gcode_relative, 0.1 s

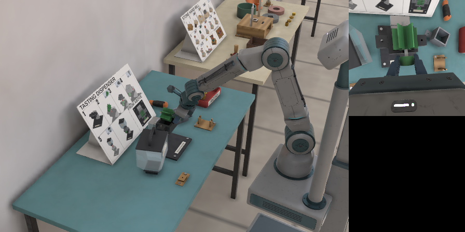R 568 103 933, 45 -18 -87, 11 -96 26, 32. Base. Camera -285 1510 2092, 43 -70 -57, -85 -53 0

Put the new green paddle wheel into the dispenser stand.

G91 G1 X1.0 Y-0.4 Z-4.7 A-0.1 B0.2 C-0.2 S0.0
